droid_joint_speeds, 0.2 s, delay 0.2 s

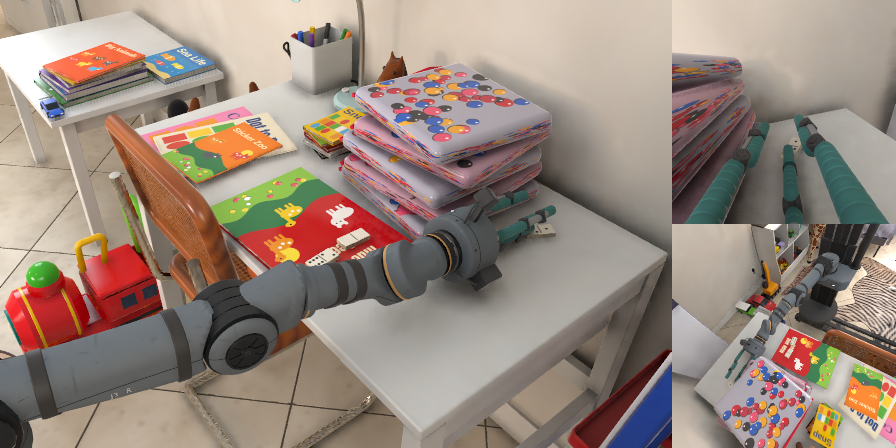R joints -5 10 88 16 129 12 13, 1032 -22 49, 99 4 -11, 9 -86 50, 46. Torso joints 465. Base. Camera 306 -511 653, 46 65 -61, 82 -57 0

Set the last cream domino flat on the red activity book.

[0.00, -0.01, 0.00, 0.00, 0.00, 0.00, 0.00, 0.65, 0.000, 0.000, 0.000, 0.00]
